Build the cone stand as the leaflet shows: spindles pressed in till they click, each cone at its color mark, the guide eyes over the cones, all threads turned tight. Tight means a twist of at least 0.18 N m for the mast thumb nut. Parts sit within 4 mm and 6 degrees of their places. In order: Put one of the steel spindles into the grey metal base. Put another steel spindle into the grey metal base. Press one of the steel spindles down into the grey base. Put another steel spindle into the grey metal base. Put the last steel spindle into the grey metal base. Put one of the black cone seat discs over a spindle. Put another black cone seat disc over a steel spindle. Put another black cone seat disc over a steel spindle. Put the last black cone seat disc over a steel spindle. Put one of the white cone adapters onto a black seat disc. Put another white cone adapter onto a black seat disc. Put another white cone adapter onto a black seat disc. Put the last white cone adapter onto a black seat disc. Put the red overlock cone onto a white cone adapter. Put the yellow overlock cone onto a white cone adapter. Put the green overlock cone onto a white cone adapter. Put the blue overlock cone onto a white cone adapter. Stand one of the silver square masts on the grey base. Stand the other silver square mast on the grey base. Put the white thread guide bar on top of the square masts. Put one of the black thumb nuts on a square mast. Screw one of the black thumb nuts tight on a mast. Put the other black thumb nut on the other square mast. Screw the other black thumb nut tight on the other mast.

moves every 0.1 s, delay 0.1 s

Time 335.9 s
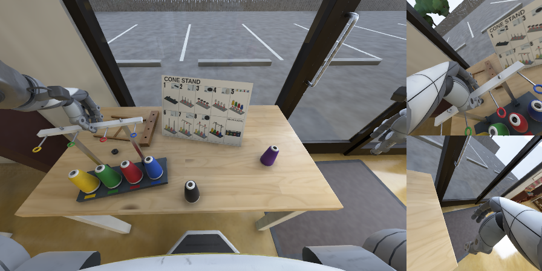C548 R627571306500600500576500565060t512512634i526589636m507589635r489543571e651522214 L423567321500600503518503402017t516467634i525434636m507434635r489434631e356508244

Lt500500499i500499500m500498500r500498500
L500500499t500501500i500498500
Lt499505500i500495500m500495500r500495500
Li500494500m500494500r500493500
hold
Lt500501500
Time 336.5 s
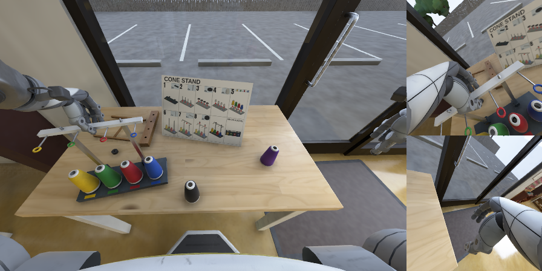C548 R627571306500600500576500565060t512512634i526589636m507589635r489543571e651522214 L423567321500600503518503402028t515472634i525427636m507427635r489427631e356508244

hold
hold
L500495498
L500487498
L500481499
L499479499
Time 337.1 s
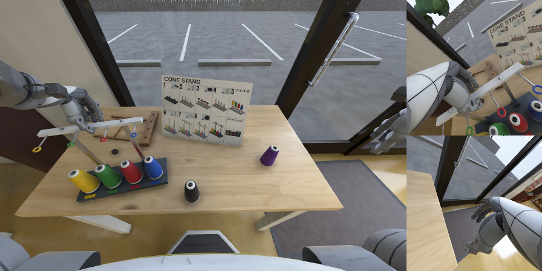C548 R627571306500600500576500565060t512512634i526589636m507589635r489543571e651522214 L423565320500600503518503402030t515473634i525426636m507426635r489426631e356508243

L500482499
L500487499
L499492499
hold
L500499499
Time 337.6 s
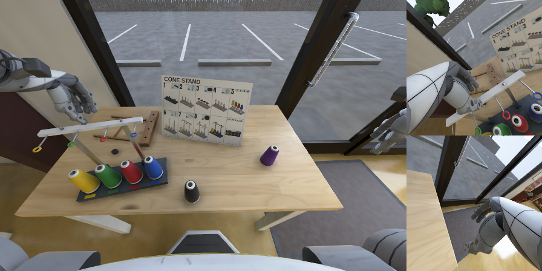C548 R627571306500600500576500565060t512512634i526589636m507589635r489543571e651522214 L423557321500600503518503402030t515473634i525426636m507426635r489426631e356507243

hold
hold
R500497499 L500497499
R500491499e500493501 L499492499e501490500
R500483499e500483501 L499484498e501481500
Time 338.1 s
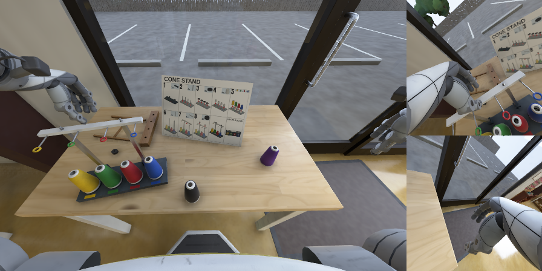C548 R627571306500600500576500565060t512512634i526589636m507589635r489543571e651522214 L423556321500600503518503402030t515473634i525426636m507426635r489426631e356507243

R499477499e500476501 L500477498e501475500
R499473498e500477501 L500473499e501476501
R500473499e500478501 L500472499e501477501
R500476499e500478501 L499476499e501478501
R500479499e500478501 L499479499e500478501
